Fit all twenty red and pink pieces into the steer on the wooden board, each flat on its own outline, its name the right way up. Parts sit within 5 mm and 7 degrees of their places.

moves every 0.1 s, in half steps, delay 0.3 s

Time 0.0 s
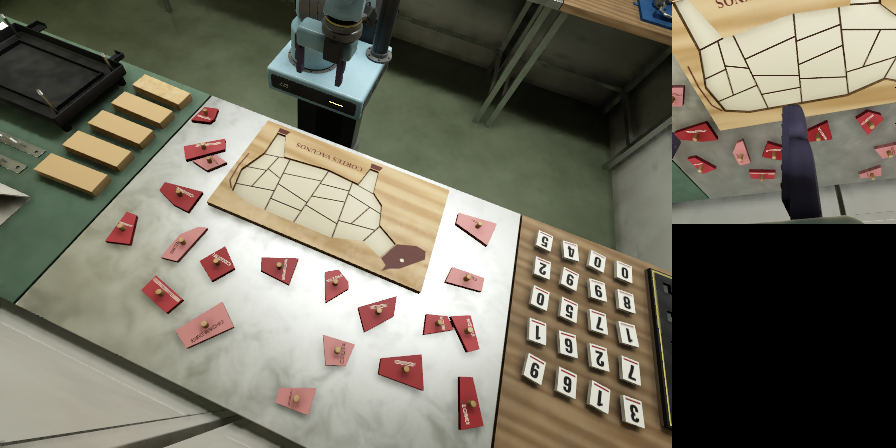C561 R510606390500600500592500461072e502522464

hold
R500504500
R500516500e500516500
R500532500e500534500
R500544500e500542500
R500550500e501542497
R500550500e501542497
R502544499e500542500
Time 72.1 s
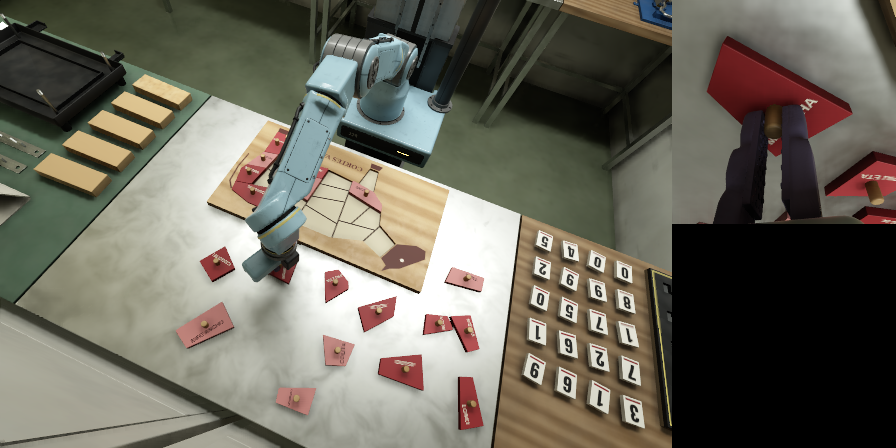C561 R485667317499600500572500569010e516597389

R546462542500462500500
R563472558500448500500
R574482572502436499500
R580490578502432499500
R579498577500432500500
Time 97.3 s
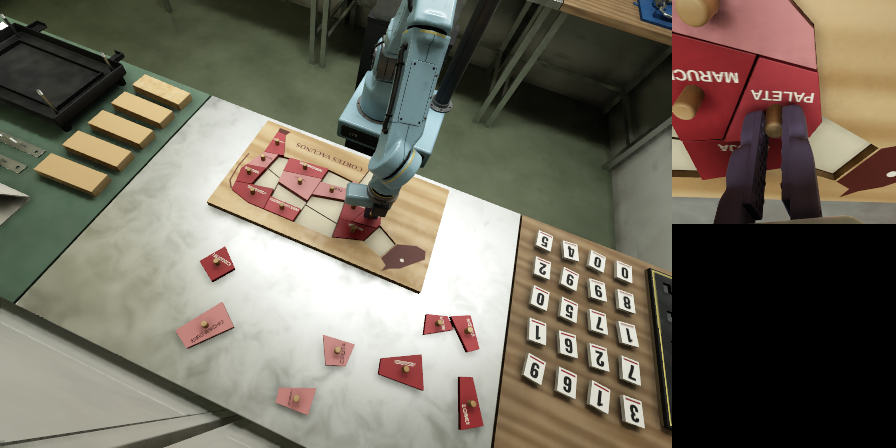C561 R539667349500600500599500487010e550562409

R500502500
hold
R500502500500500500510
hold
hold
hold
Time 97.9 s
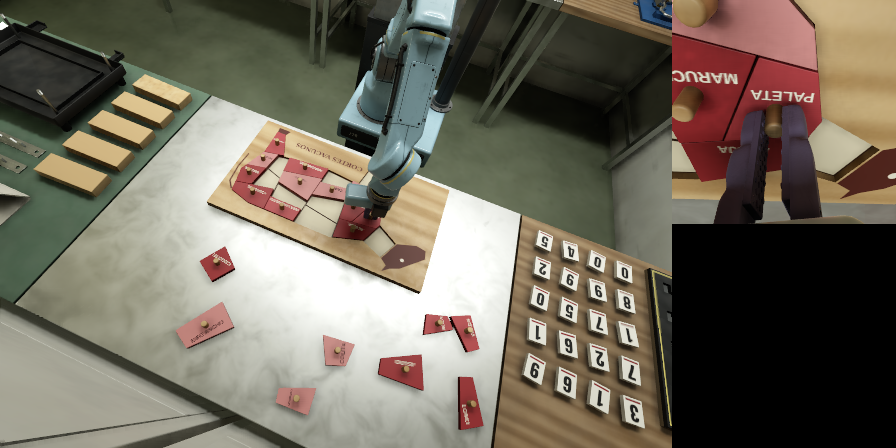C561 R539668349500600500599500487010e550562409

hold
hold
R502476499
R505454497
R509452491502508499500
R514462479504518500506
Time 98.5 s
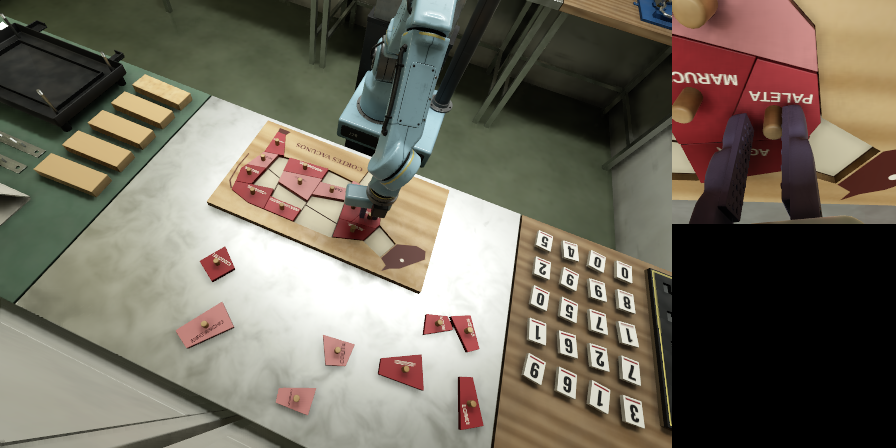C561 R539668349500600500599500487020e550563409

R528474461508536498500
R541484444512554496500
R555488418516574492500
R569486402516588487500
R577490394514596484500
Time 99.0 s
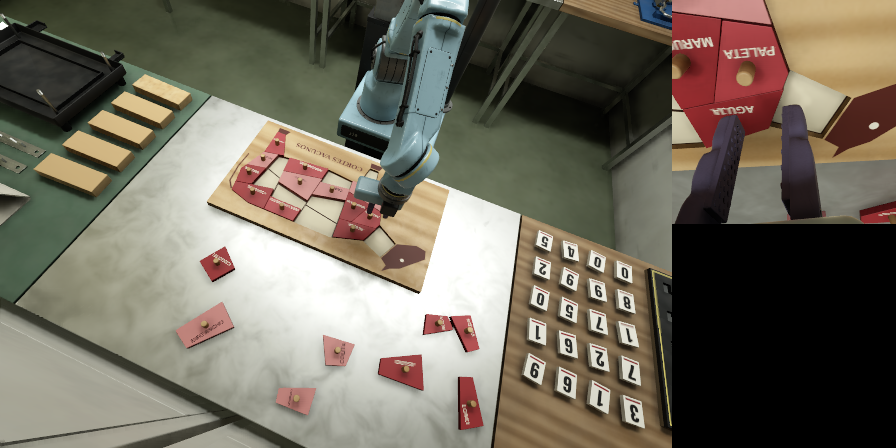C561 R544657343501600504594500467026e553561410

R576494392513596482500
R573500392510594479500
R573506392504594478500
R572512394500592478500
R567518397496588479500
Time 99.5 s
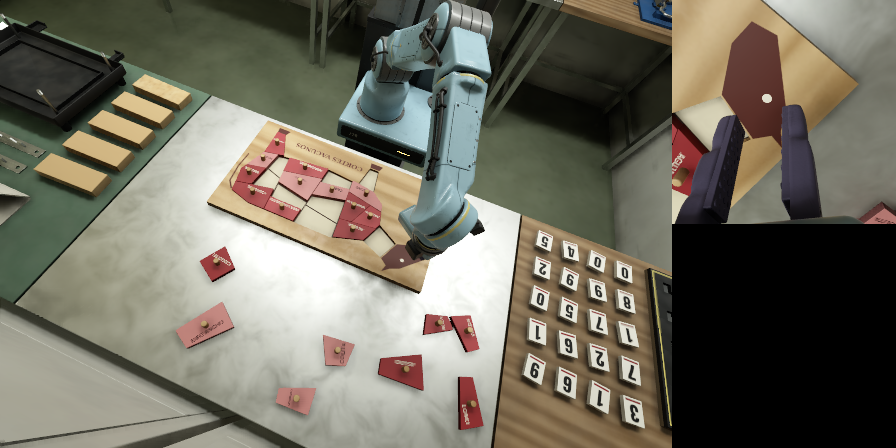C561 R563654315521597509537500407026e561580390

R557524404493580481500
R549530415492570484500
R534530438492550488500
R518528464495530494500
R506518481496516496500
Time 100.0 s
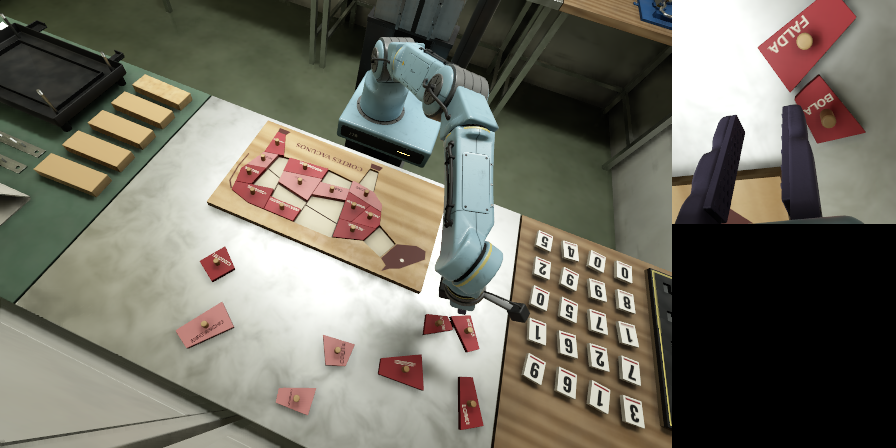C561 R581658288537592483458501409026e567600378

R502510490
R499504498498502501500
hold
R500498500
hold
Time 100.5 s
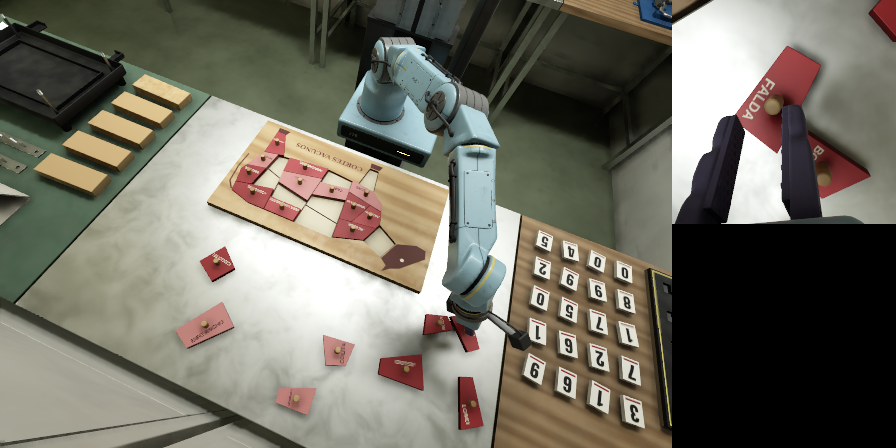C561 R585663281537589473440500420026e571607375

hold
R502508499
R502518499499500498500
R505526497
R505526497
R507522501
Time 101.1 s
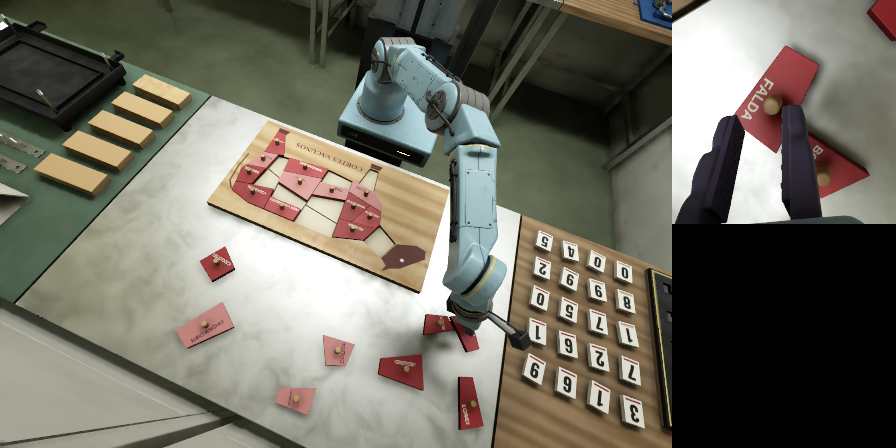C561 R585664281536589473440500420026e571607375

R504512503500500500474
R503504501
hold
hold
hold
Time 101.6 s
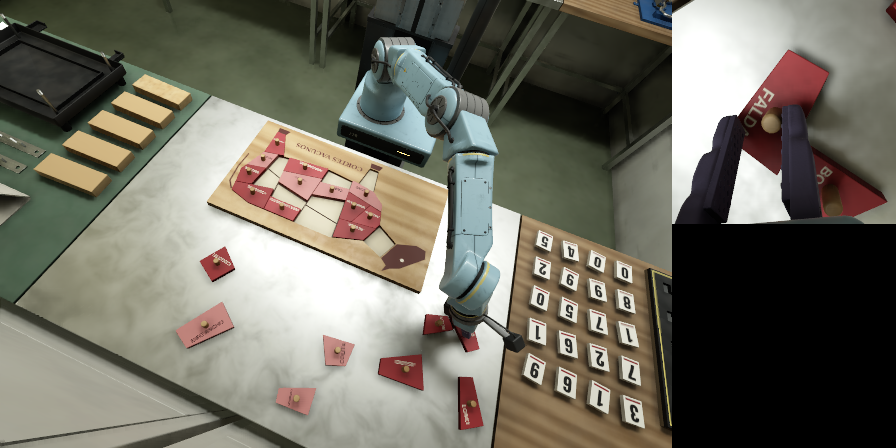C561 R587670281537589472440500420026e572609375

hold
hold
hold
R498478501
R498454501500498500500
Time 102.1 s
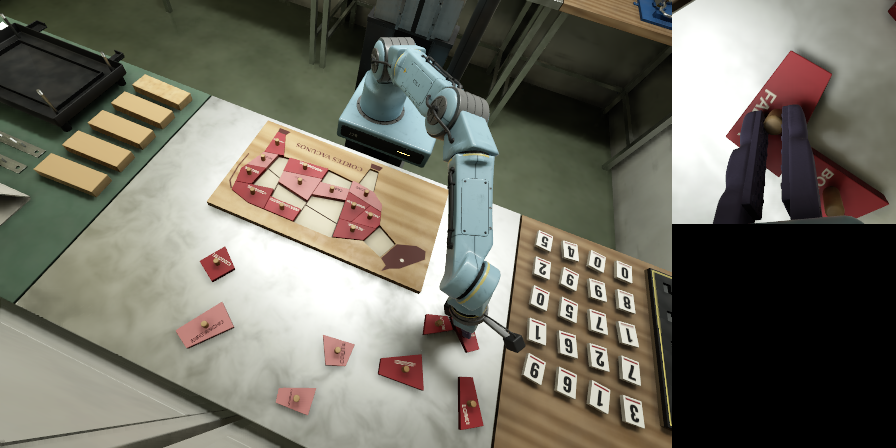C561 R587670281536589472440500420010e572609375

R493442508500496500500
R487448518500494500500
R474458538500490500500
R462468557500482500500
R446478579502476499500
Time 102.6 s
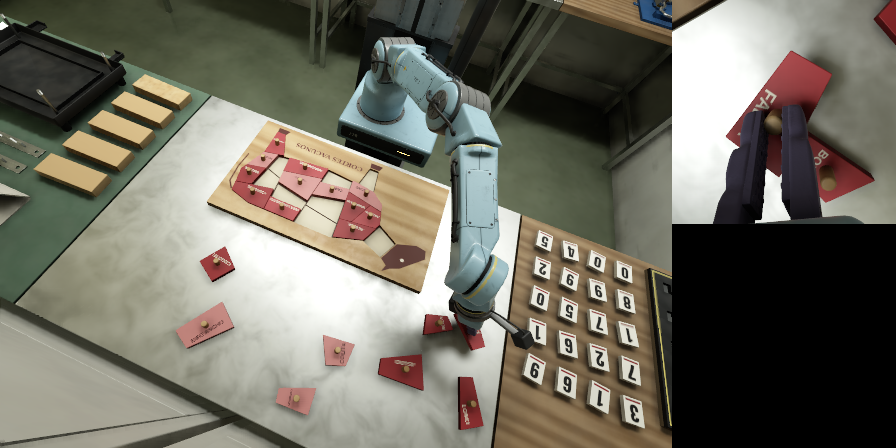C561 R586662281537589473441500419010e571606376

R435486593503472501500
R429488599501470502500
R428490601502468499500
R430494600502468499500
R429496599503470501500
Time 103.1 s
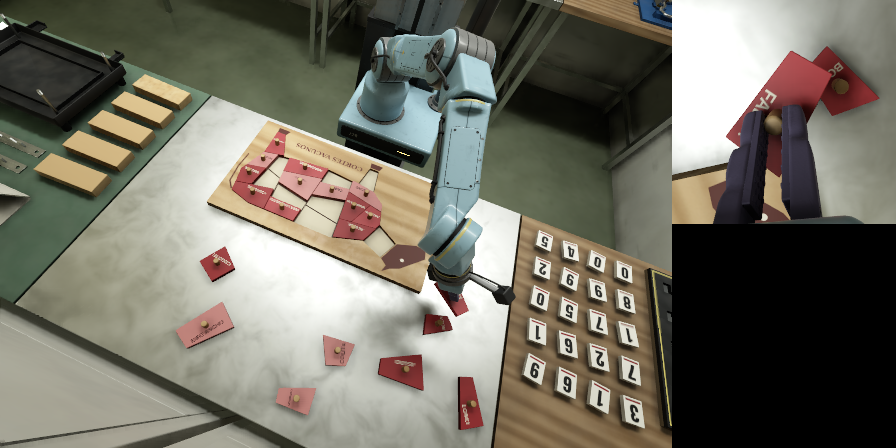C561 R574654299541589480456500410010e564585386

R430496600503470501500
R426500602503468501500
R427502599500468500500
R427504599500470500500
R426506602503468501500
